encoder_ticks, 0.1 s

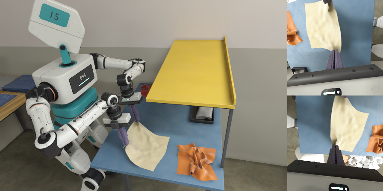R joints 77 42 -72 112 75 -98 -29, 460 -164 106, 17 1 -99, 98 10 17, 2. L joints 82 16 -78 103 73 -101 -1, 441 22 109, 18 2 -98, -98 -10 -18, 2. Torso joints 305. Base. Camera 887 -815 841, -36 77 -52, 92 37 -9
2922,2522,1228,3325,2904,935,1719,2,2978,2235,1155,3222,2884,902,2041,2,305,0,0,2048

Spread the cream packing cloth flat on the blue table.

2936,2506,1236,3389,2902,917,1793,0,3023,2291,1135,3319,2916,908,2091,4,307,0,0,2048
